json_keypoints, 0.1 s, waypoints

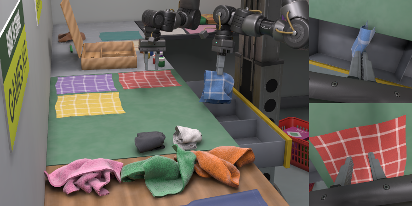R 342 -135 877, 5 -1 -100, 97 -22 5, 33. L 213 223 933, 17 14 -98, -22 -96 -17, 2. Base. Camera 1101 1709 1437, -36 -87 -34, -92 39 -1
{"right": {"points": [335.7, -133.4, 996.7, 316.0, -128.9, 875.5, 367.3, -140.4, 878.2]}, "left": {"points": [193.3, 206.5, 1050.2, 211.0, 212.1, 931.1, 215.8, 233.5, 934.9]}, "base": [0.0, 0.0, 0.000]}

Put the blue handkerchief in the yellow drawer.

{"right": {"points": [334.2, -132.8, 996.3, 315.7, -128.6, 874.9, 366.9, -140.1, 878.1]}, "left": {"points": [162.7, 211.5, 1041.1, 175.3, 219.6, 921.6, 179.7, 238.8, 925.0]}, "base": [0.0, 0.0, 0.001]}
